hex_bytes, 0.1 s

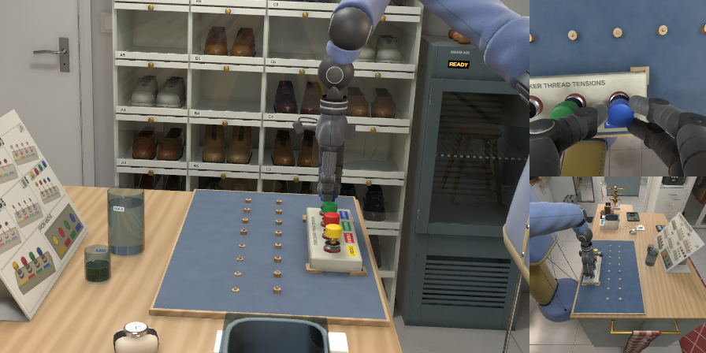R 162 512 1617, 0 100 1, 14 -1 99, 21, tips 0 -22 176, 15 22 177, -15 22 178. Camera 610, 1 29 96, 100 -4 0

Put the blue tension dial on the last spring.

8088018028027FCA54F50800800800800800800800800800
